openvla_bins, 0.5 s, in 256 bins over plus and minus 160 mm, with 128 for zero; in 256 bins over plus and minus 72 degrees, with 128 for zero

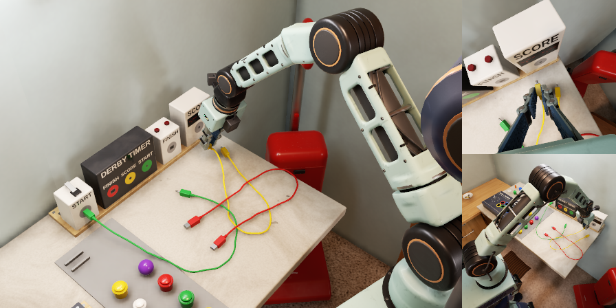R -57 -35 1414, -24 46 85, 78 -43 46, 13. Base. Camera 1035, 0 -71 -70

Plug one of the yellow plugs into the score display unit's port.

131 106 147 129 115 116 0 128 128 128
